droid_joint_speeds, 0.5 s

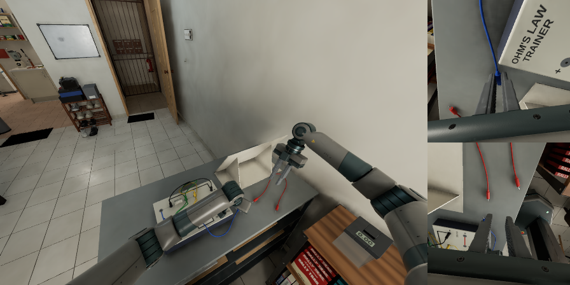R joints 52 49 -44 89 -95 102 95, 597 -353 196, -13 30 -94, -90 -43 -1, 28. L joints 40 -3 -65 85 25 -83 27, 567 -186 32, 28 -26 -93, 66 75 -1, 11. Torso joints 845. Base. Camera 144 -13 766, 81 -8 -59, -10 -99 0

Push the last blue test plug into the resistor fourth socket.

[0.00, 0.00, 0.00, 0.00, 0.00, 0.00, 0.00, 0.78, -0.08, -0.02, 0.30, 0.34, -0.06, -0.24, 0.50, 1.00, 0.000, 0.000, 0.000, 0.000]
